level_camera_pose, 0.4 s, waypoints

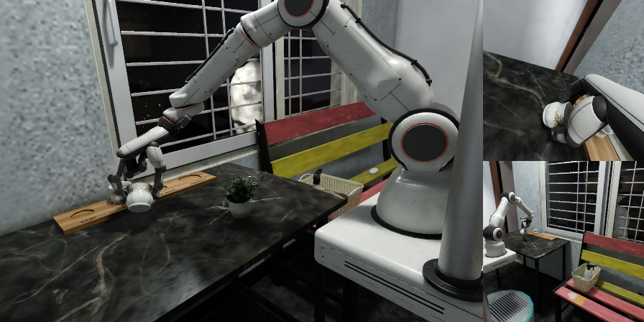R -304 318 779, -8 98 -18, -96 -13 -27, 56, tips 21 26 177, 33 105 178, 9 101 178, -15 61 80, -31 60 72. Base. Camera 716, -2 29 96, 100 6 0
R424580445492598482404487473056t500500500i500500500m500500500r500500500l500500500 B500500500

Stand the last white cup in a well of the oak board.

R399578452478597514416488448041t501517497i499490498m500494498l501500500
